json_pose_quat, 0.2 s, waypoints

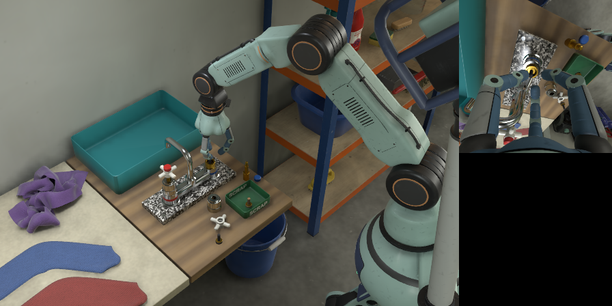R 502 -186 117, 0 0 -100, -73 68 0, 25, tips 0 -21 147, 18 10 146, -18 10 146. Base. Camera 181 983 1226, 17 -72 -68, -97 -23 0
{"arm": {"position": [0.502, -0.186, 0.117], "rotation": [0.001, -0.401, 0.916, -0.001], "gripper": 0.025, "thumb": [0.000, -0.021, 0.147], "index": [0.018, 0.010, 0.146], "middle": [-0.018, 0.010, 0.146]}, "base": [0.000, 0.000, 0.000]}

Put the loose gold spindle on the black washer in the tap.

{"arm": {"position": [0.467, -0.196, 0.123], "rotation": [0.001, -0.343, 0.939, -0.001], "gripper": 0.027, "thumb": [0.000, -0.022, 0.147], "index": [0.019, 0.010, 0.146], "middle": [-0.019, 0.011, 0.146]}}
